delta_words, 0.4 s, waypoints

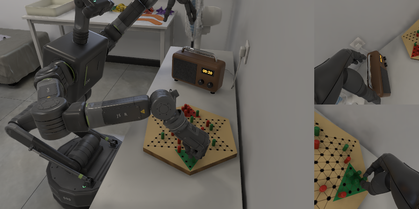R 119 576 541, 0 100 0, 98 0 -21, 0, tips 15 36 124, 16 58 125, 7 45 63, -10 43 56, -22 42 51. L 91 294 1052, 0 100 0, -96 0 29, 96, tips 15 12 123, 21 -106 124, 4 -106 125, -13 -107 122, -28 -104 102. Base. Camera 625, 0 57 82, 100 0 0

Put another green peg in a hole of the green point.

R down 3 open 4t500497500i500503500m500500500r500500500l501499501 L right 0 B500500500
